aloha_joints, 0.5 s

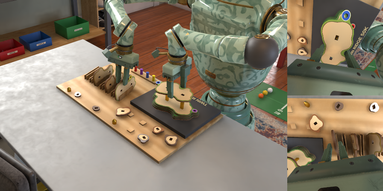R joints 102 34 -96 102 -126 94 21, 537 -129 92, 12 4 -99, 35 -94 0, 22. L joints 110 23 -102 112 125 -99 37, 427 66 110, -5 5 -100, -99 -16 5, 65. Torso joints 220. Base. Camera 1154 757 755, -53 -64 -56, -78 62 3
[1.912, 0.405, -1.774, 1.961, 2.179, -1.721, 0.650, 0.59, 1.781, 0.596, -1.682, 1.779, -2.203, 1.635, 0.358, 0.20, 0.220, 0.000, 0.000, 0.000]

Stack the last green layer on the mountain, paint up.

[1.909, 0.413, -1.776, 1.971, 2.172, -1.718, 0.653, 0.50, 1.758, 0.594, -1.688, 1.774, -2.217, 1.617, 0.375, 0.00, 0.220, 0.000, 0.000, 0.000]
